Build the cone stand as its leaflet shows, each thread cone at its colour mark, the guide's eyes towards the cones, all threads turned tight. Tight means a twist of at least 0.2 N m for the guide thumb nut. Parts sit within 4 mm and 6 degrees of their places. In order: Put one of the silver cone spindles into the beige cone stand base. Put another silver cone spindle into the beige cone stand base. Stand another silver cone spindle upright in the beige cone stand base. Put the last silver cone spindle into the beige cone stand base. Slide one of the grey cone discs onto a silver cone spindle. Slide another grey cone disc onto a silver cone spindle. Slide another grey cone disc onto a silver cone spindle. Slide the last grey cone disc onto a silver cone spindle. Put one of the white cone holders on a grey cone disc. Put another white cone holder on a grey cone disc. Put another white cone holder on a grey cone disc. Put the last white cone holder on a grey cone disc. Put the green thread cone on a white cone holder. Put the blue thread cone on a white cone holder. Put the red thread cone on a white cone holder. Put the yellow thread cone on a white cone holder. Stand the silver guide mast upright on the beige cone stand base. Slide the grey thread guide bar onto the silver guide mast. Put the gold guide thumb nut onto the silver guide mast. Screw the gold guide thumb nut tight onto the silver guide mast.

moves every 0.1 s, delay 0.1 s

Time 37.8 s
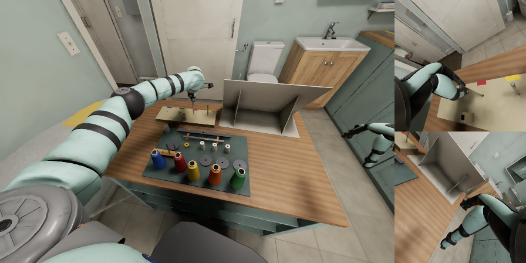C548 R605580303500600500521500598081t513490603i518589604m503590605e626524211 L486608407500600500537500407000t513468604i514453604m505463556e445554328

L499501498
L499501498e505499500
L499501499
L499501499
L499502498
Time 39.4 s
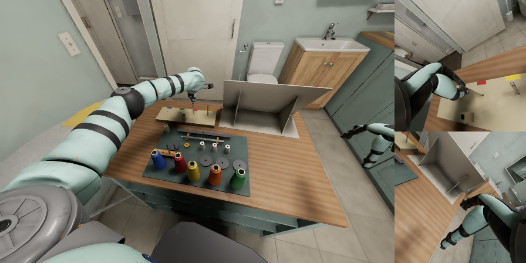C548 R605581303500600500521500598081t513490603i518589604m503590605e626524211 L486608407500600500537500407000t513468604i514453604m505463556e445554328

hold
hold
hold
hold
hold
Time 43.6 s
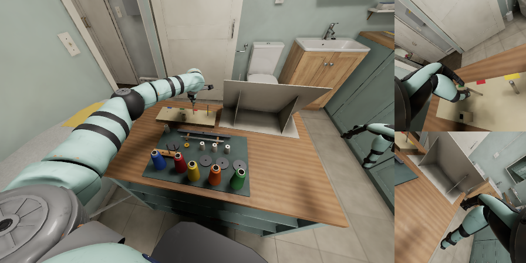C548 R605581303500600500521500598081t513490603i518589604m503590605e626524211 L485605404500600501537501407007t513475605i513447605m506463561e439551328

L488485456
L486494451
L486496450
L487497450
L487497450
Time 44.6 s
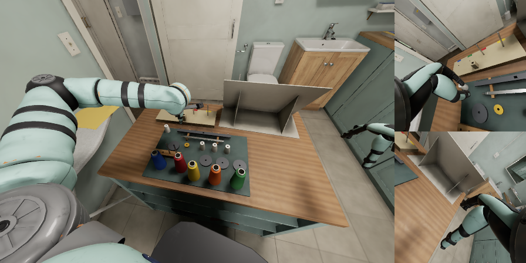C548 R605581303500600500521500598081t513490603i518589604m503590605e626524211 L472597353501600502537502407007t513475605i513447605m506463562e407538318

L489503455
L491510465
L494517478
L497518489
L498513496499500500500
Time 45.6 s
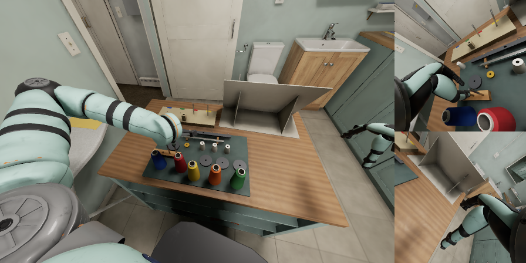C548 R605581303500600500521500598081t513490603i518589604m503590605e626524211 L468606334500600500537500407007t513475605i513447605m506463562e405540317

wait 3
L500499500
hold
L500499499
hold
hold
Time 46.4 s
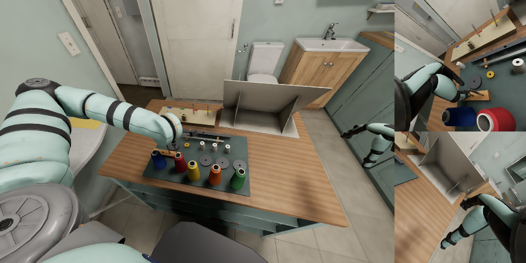C548 R605581303500600500521500598081t513490603i518589604m503590605e626524211 L468606334500600500537500407007t513475605i513447605m506463562e406540317

L500507500
L500515500
L499516499
L499512499
L499506499
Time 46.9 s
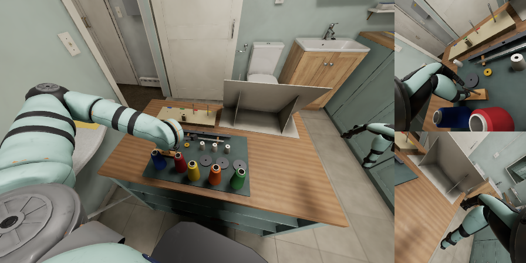C548 R605581303500600500521500598081t513490603i518589604m503590605e626524211 L468613335500600500537500407007t513475605i513447605m506463562e407545318

hold
hold
L500499499t500497500i500502500
Lt500494500i500505500
hold
Lt500497499i500503499
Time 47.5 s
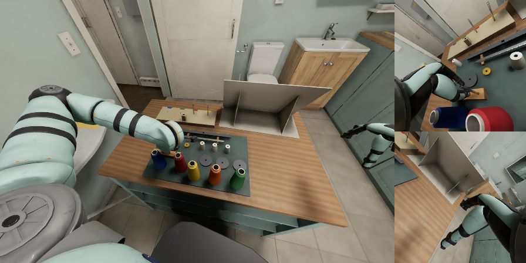C548 R605581303500600500521500598081t513490603i518589604m503590605e626524211 L468614335500600500537500407002t513471605i513450605m506463562e407545318

Lt500494498i501506498m500501498
Lt500498500i500502500m500501500
Lt500496499i500504499m500500499
Li501504499m500500498
Lt501495499m500500497
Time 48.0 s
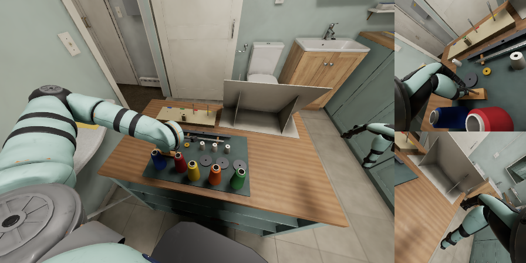C548 R605581303500600500521500598081t513490603i518589604m503590605e626524211 L468614335500600500537500407000t513468604i514453605m506463561e407545318

L499496499
L499483499m500500497
L500469500i500505499
L500458501t500497499i500504499
L499456504t500498499i500503499
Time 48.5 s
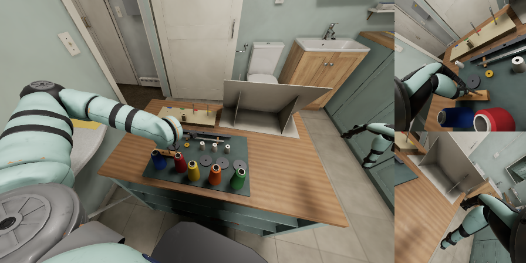C548 R605581303500600500521500598081t513490603i518589604m503590605e626524211 L468605335500600500537500407000t513468604i514453605m506463557e405538316

L499471511500499500500i500502499m500500501
L499489520500498500500t500498499i500501499
L499498531500497500500t500499500i500501500m500500502
L498500541500496500500t500497499i500503499
L498500547501495500500t501496499i501505499
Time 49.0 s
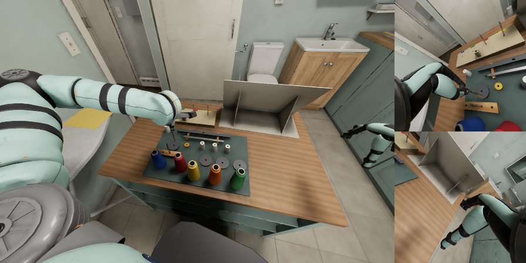C548 R605581303500600500521500598081t513490603i518589604m503590605e626524212 L468595347500600499541500409000t513468604i513452605m506463558e405535316

L497500551501495500500i501504499m500500499
L497500553501495500500t500497499i500503499
L497501553501495500500t500498499i500502499
L498501553502495500500t500499500i500501500m500500501
L498500553502495500500
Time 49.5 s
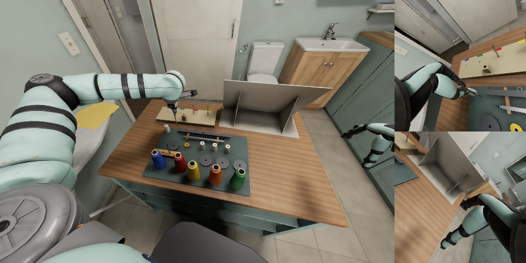C548 R605581303500600500521500598081t513490603i518589604m503590605e626524211 L466596376500600498550499413000t513468604i514453605m506463558e414541322

L497500552502495500500t500497499i500503499
L498501550502495500500i500502499
L498502545502495500500t500497499
L498503537502496500500t500498500
L499504527502498500500m500500501
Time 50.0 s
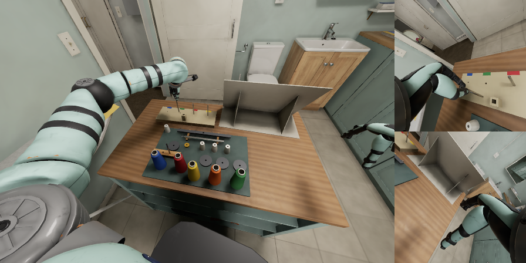C548 R605581303500600500521500598081t513490603i518589604m503590605e626524211 L465597403500600498558499419000t513468604i513453605m506463559e432547327

L499507518502498500500i501503499
L499514510
L499520504i500502500
L499517500t501498499i500501500
L499511499
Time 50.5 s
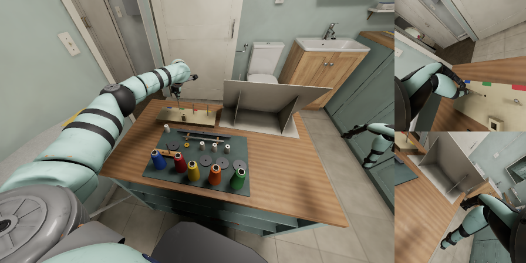C548 R605581303500600500521500598081t513490603i518589604m503590605e626524211 L465605411500600499560499420000t513468605i514453605m506463560e440553328

Lm500500501
L500500498t500499500
hold
hold
hold
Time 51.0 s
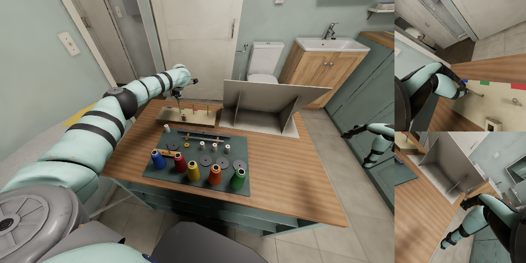C548 R605581303500600500521500598081t513490603i518589604m503590605e626524211 L465607411500600500560500420000t513469605i514453605m506463560e440554328

L499499499
L499500499
L498501500
L498501500
L498501500
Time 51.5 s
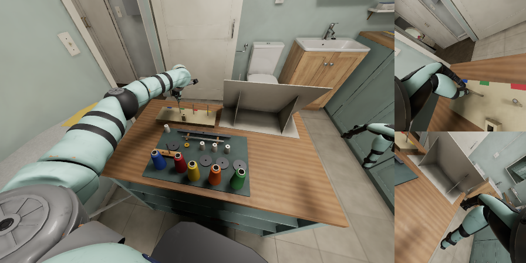C548 R605581303500600500521500598081t513490603i518589604m503590605e626524211 L465608412500600500560500420000t513469605i514453605m506463560e441554328

L499501499
L499501499
L499501499
L500502498i500501500
L500501498t500501500i500499500m499500502
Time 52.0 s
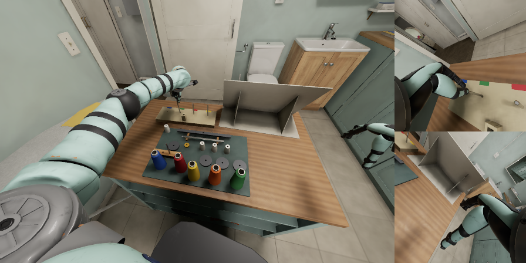C548 R605581303500600500521500598081t513490603i518589604m503590605e626524211 L465610412500600500560500420000t513468605i514454605m506463560e442555328

L499500498
hold
hold
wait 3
L499498498
hold
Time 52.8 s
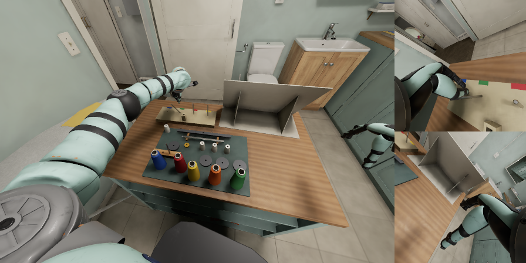C548 R605581303500600500521500598081t513490603i518589604m503590605e626524211 L465610412500600500560500420000t513469605i514453605m505463562e441555328

L499498498
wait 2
L495493495500501500500t500506500i499494500e491493499
L490489492500503500500
L486491490500505500500
L486495489500506500500
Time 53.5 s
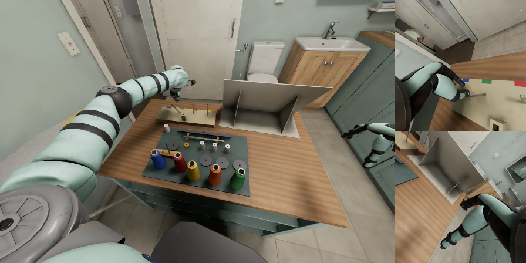C548 R605580303500600500521500598081t513490603i518589604m503590605e626524211 L461607409500600500556501417006t513474605i513448605m505463563e433552327

L487498490500507499500
L489498493500506499500
L493499495499504500500
L497499497
L498498498500501500500
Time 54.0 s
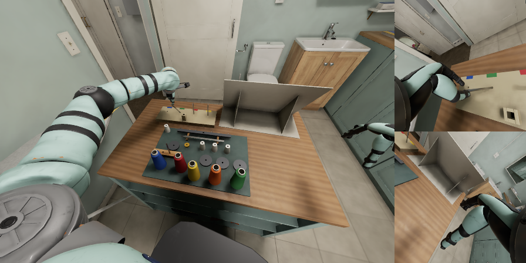C548 R605580303500600500521500598081t513490603i518589604m503590605e626524211 L457607406500600500549500413006t513475605i513447605m505463563e424551325

hold
hold
hold
hold
L499505498
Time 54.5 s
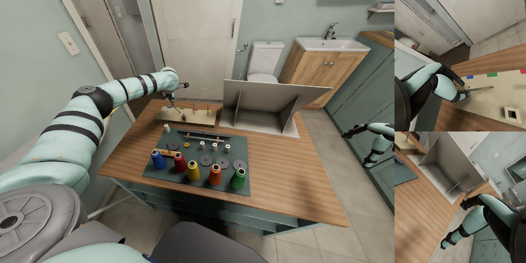C548 R605580303500600500521500598081t513490603i518589604m503590605e626524211 L456607406500600500548500412006t513475605i513447605m505463563e423550325

L499511498
L499510499
L499507499
L499504498
hold
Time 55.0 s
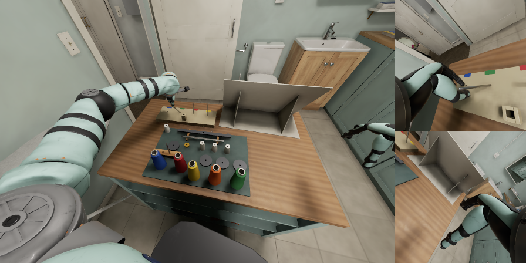C548 R605580303500600500521500598081t513490603i518589604m503590605e626524211 L456612406500600500548500412006t513475605i513447605m505463563e424553325

L500498499
Lt500497500i500502500
Lt500494500i500504500
Lt500495500i500504500
Lt500497499
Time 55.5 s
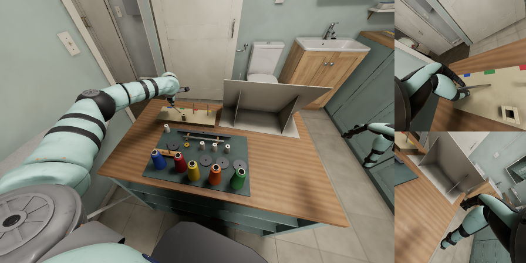C548 R605580303500600500521500598081t513490603i518589604m503590605e626524211 L456612406500600500548500412001t513470605i513451605m505463562e424553325

Lt500495498i501505498m501500497
Lt500499500i500501500m501500500
Lt500496499i500503499m500500499
Lm500500498
Li500503499
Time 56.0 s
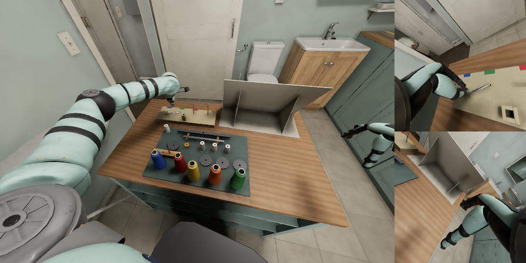C548 R605580303500600500521500598081t513490603i518589604m503590605e626524211 L456612406500600500548500412000t513466603i514455604m505463561e424553325

Lm500500497
Lm500500497
Li500501500m500500498
Lt500503501i500494502
Lt499516503i498482503m500500501
Lt500532503i498469502m500501503
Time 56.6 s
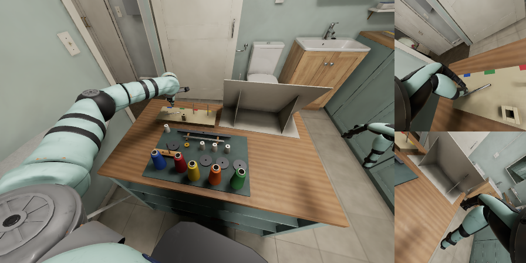C548 R605580303500600500521500598081t513490603i518589604m503590605e626524211 L456612406500600500548500412002t513470604i513448606m505463557e424553325

Lt500537500i499468499m500500504
Lt500528498i500478498m500500504
Lt500517497i501485497
hold
hold
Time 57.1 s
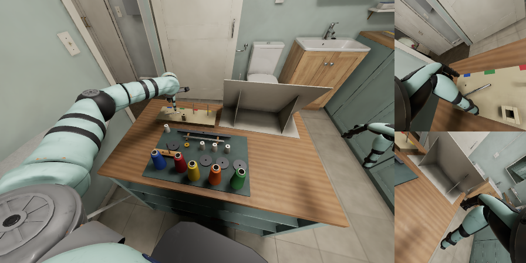C548 R605580303500600500521500598081t513490603i518589604m503590605e626524211 L456612406500600500548500412058t513509604i513413604m505463562e424553325

L498493500500503500500t500497501i500503501
L496488501500507500500t500492500i500508498
L495491501500511500500t500489496i500512493
L494497502500514500500t500488489i500512488
L493502504500516500500t500489487i500510488
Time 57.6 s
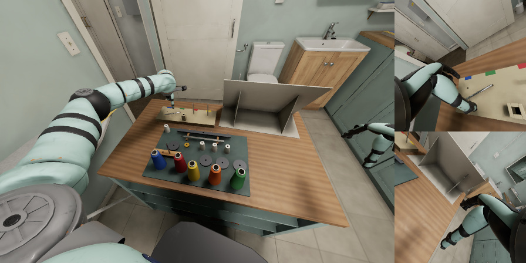C548 R605580303500600500521500598081t513490603i518589604m503590605e626524211 L454610407499600500534500406039t513497600i513427598m505463562e420552324

L494506503500515499500t500490490i500510493
L496517501500509499500t501489495i501510497
L498528500500504500500t501490498i501510500
L499528499t501489499i500505500
L500522498t501491500i501505500
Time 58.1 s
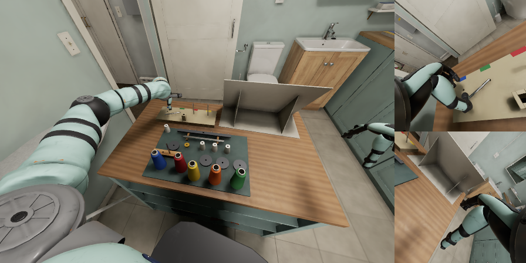C548 R605580303500600500521500598081t513490603i518589604m503590605e626524211 L453621408500600499518500402016t514481591i514441592m505463562e419558323

L500514498t500495500
L500508499t499506500i500503499m500500499
L499502499t500505500i500502500m499500500
Lt500499500
L500499499t501497500m500500501
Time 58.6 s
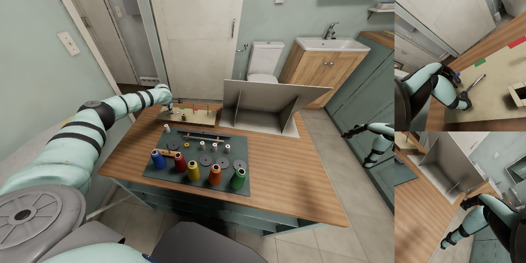C548 R605580303500600500521500598081t513490603i518589604m503590605e626524211 L453626408500600500519500402013t514480591i515445591m505464562e420561323

Lt501496500
Lt500499499i500502499m501500500
Lt500498499i501504499m500500498
Lt500501500i500501500m500499500
Lt500498500i500502500m500500499
L500499498t500499501i499498501m500500501
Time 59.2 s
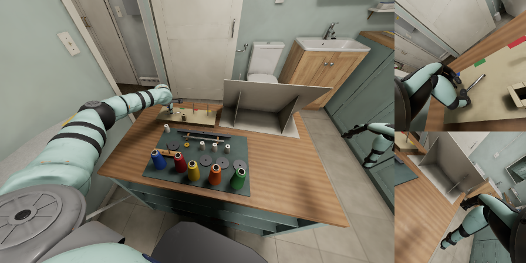C548 R605580303500600500521500598081t513490603i518589604m503590605e626524211 L453626409500600500519500402008t514477590i515447591m505463562e421561323

L500504499t500499500
L499509500501501499500i500498500
L499510500
L500509499
L500508498
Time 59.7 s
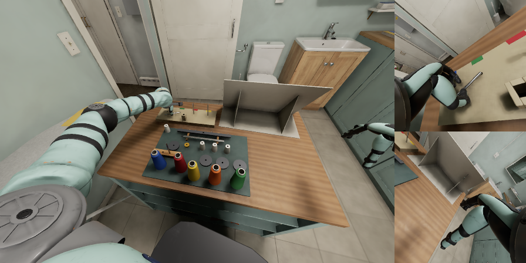C548 R605580303500600500521500598081t513490603i518589604m503590605e626524211 L453631409501600500518500402008t514476590i515446591m505463562e422564323

L500506498
L500502499
hold
hold
Lt500497500i500502501
Lt500495500i500504501
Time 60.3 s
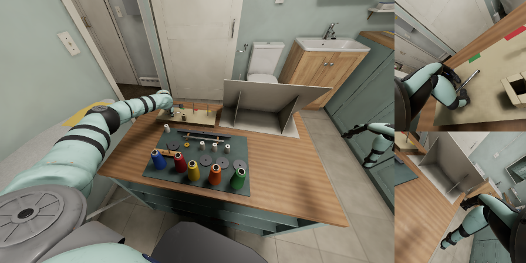C548 R605580303500600500521500598081t513490603i518589604m503590605e626524211 L453633409501600501518500402008t514475590i515446591m505463562e423565323

hold
L499500498i500505500
Li500505500e504498501
Lt500498500
Li500504501
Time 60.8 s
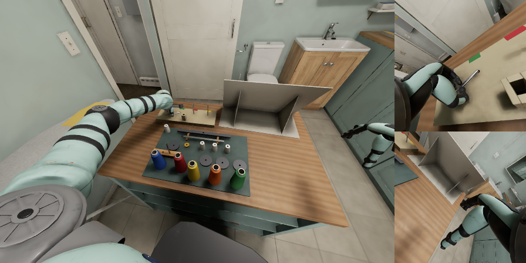C548 R605581303500600500521500598081t513490603i518589604m503590605e626524211 L453633409501600501518501402000t515470590i515453591m505463562e423564324

Lt500497500i500504500
Lt500499500i500499500
Lt500499499i500501499
Lt501497498i501502498m500500497
hold
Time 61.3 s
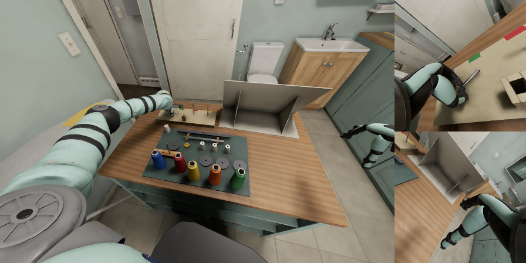C548 R605581303500600500521500598081t513490603i518589604m503590605e626524211 L453633409501600501518500402000t514469590i516454591m505463562e423564324

Li500503499
Li500503500m500500497
hold
Lm500500497
L499497499
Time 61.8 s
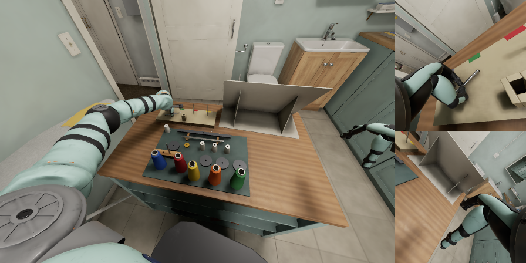C548 R605581303500600500521500598081t513490603i518589604m503590605e626524211 L453633409501600501518500402000t515469590i516455591m505463557e423564324

L500494499
L500491499t500497499m500499498
L500490499
L500489499
L499489498i501504498
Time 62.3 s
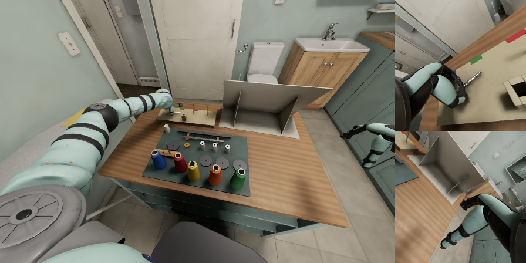C548 R605581303500600500521500598081t513490603i518589604m503590605e626524211 L453630409501600501518500402000t515469590i516455592m505462554e422562323

L499491498
L500494499
L500496499
hold
hold
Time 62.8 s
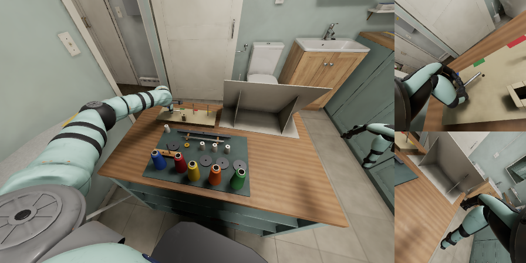C548 R605581303500600500521500598081t513490603i518589604m503590605e626524211 L453627409501600501518500402000t515469590i516455592m505462554e421561323

hold
hold
L499484499
L498472499
L496477498500503500500
L492487497500505500500
